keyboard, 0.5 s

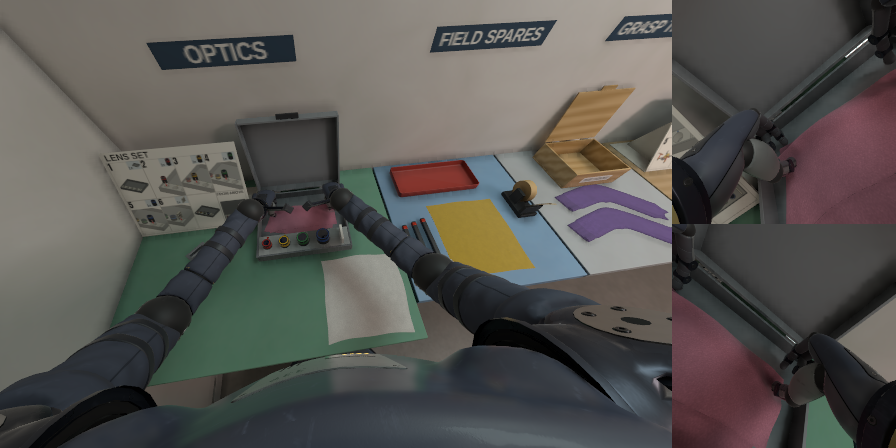R -28 680 540, -4 98 17, -23 -17 96, 11, tips 15 28 124, 15 66 125, 7 43 74, -10 40 66, -22 40 58. L -233 681 508, -1 98 17, 6 17 -98, 11, tips 15 -28 124, 15 -65 125, 6 -43 74, -10 -41 64, -22 -40 58. Base. Head -9 57. Camera 1508, 0 84 55, 100 0 0

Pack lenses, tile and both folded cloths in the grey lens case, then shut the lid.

R> a3 r3 w19 little 1 -1 2 L> a4 r4 w21 x6 thumb 0 -5 -1 index 1 5 -1 middle 0 0 -1 ring 0 0 1
